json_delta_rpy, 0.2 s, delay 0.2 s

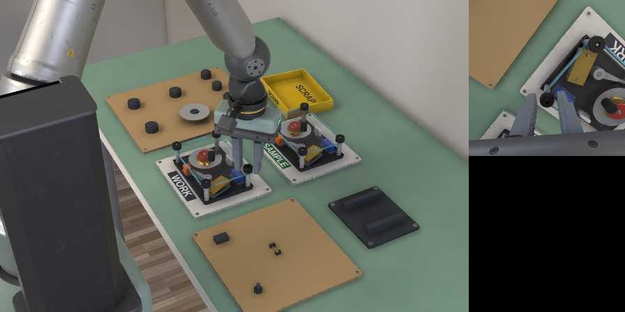R 136 -394 862, 0 0 -100, 72 69 0, 25. Base. Camera -770 94 1657, 71 -36 -60, -46 -89 -2

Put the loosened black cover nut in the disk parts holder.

{"arm": {"position": {"x": -0.6, "y": -0.1, "z": -0.1}, "rotation": {"roll": 0.0, "pitch": 0.0, "yaw": -25.6}}}
